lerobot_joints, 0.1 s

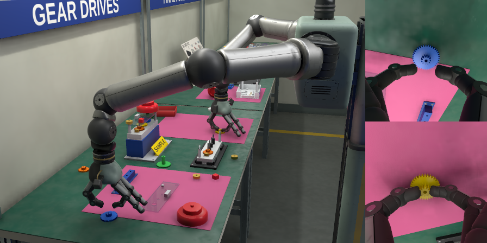R joints 98 50 -123 116 -63 -7 -9, 437 -264 6, 0 0 -100, -95 31 0, 11, tips 0 -17 129, 23 101 130, 0 12 131, -23 102 130. L joints 95 44 -127 51 -65 23 -71, 613 515 33, 0 0 -100, 99 14 0, 24, tips 0 22 129, 23 -103 129, 0 -20 130, -23 -101 131. Torso joints 719. Base. Camera 115 1469 642, 26 -91 -32, -96 -27 -1
{"right_j1.pos": 97.7, "right_j2.pos": 49.9, "right_j3.pos": -123.3, "right_j4.pos": 115.8, "right_j5.pos": -62.9, "right_j6.pos": -7.2, "right_j7.pos": -9.0, "right_grip.pos": 9, "right_thumb_x.pos": 0.0, "right_thumb_y.pos": -16.7, "right_thumb_z.pos": 128.9, "right_index_x.pos": 23.0, "right_index_y.pos": 101.5, "right_index_z.pos": 129.8, "right_middle_x.pos": 0.0, "right_middle_y.pos": 11.9, "right_middle_z.pos": 130.6, "right_ring_x.pos": -23.0, "right_ring_y.pos": 101.9, "right_ring_z.pos": 129.7, "left_j1.pos": 94.8, "left_j2.pos": 43.8, "left_j3.pos": -126.6, "left_j4.pos": 50.5, "left_j5.pos": -64.9, "left_j6.pos": 23.4, "left_j7.pos": -71.1, "left_grip.pos": 19, "left_thumb_x.pos": 0.0, "left_thumb_y.pos": 21.9, "left_thumb_z.pos": 128.7, "left_index_x.pos": 23.0, "left_index_y.pos": -102.7, "left_index_z.pos": 128.9, "left_middle_x.pos": 0.0, "left_middle_y.pos": -20.2, "left_middle_z.pos": 130.4, "left_ring_x.pos": -23.0, "left_ring_y.pos": -100.7, "left_ring_z.pos": 130.9, "t1.pos": 719.1, "forward.pos": 0.0, "left.pos": 0.0, "turn_left.pos": 0.0}

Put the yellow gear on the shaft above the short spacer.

{"right_j1.pos": 97.6, "right_j2.pos": 49.8, "right_j3.pos": -123.3, "right_j4.pos": 115.8, "right_j5.pos": -62.9, "right_j6.pos": -7.2, "right_j7.pos": -9.0, "right_grip.pos": 0, "right_thumb_x.pos": 0.0, "right_thumb_y.pos": -13.3, "right_thumb_z.pos": 126.4, "right_index_x.pos": 23.0, "right_index_y.pos": 96.2, "right_index_z.pos": 134.2, "right_middle_x.pos": 0.0, "right_middle_y.pos": 5.9, "right_middle_z.pos": 127.6, "right_ring_x.pos": -23.0, "right_ring_y.pos": 96.6, "right_ring_z.pos": 134.0, "left_j1.pos": 94.8, "left_j2.pos": 43.7, "left_j3.pos": -126.7, "left_j4.pos": 50.3, "left_j5.pos": -65.0, "left_j6.pos": 23.5, "left_j7.pos": -71.2, "left_grip.pos": 20, "left_thumb_x.pos": 0.0, "left_thumb_y.pos": 21.6, "left_thumb_z.pos": 128.9, "left_index_x.pos": 23.0, "left_index_y.pos": -102.7, "left_index_z.pos": 129.0, "left_middle_x.pos": 0.0, "left_middle_y.pos": -20.3, "left_middle_z.pos": 130.4, "left_ring_x.pos": -23.0, "left_ring_y.pos": -103.4, "left_ring_z.pos": 128.3, "t1.pos": 719.0, "forward.pos": -0.1, "left.pos": -0.1, "turn_left.pos": 0.0}
